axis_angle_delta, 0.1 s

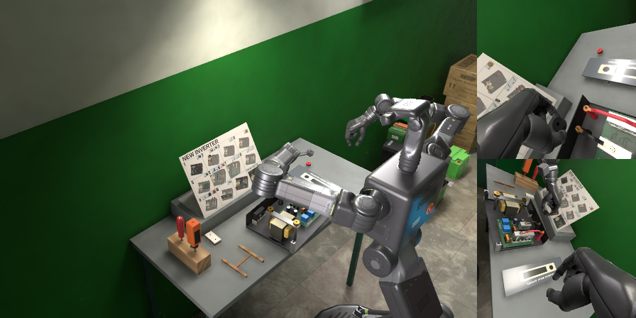R 369 -300 272, 0 0 -100, 71 71 0, 7, tips 15 31 124, 15 62 125, 6 43 74, -10 40 66, -21 39 60. L 516 22 178, 0 0 -100, -87 50 0, 10, tips 15 -30 124, 16 -65 125, 6 -45 63, -10 -43 56, -22 -42 51. Base. Camera -477 1252 1375, 59 -57 -57, -70 -71 -1

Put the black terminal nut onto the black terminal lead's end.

right position: 0.0 0.1 0.0; gripper: 0.7; thumb: 0.0 0.0 0.0; index: 0.0 0.0 0.0; middle: 0.0 0.0 0.0; ring: 0.0 0.1 -0.1; little: 0.0 0.0 0.0
left position: 0.2 -0.9 -3.8; rotation: -0.79 -0.59 0.18 0.2; gripper: 0.0; thumb: 0.2 -1.4 -0.4; index: 0.1 1.2 -0.3; middle: 0.0 0.0 0.0; ring: 0.0 0.1 0.0; little: 0.1 0.1 0.0
base: 0.0 0.0 0.0
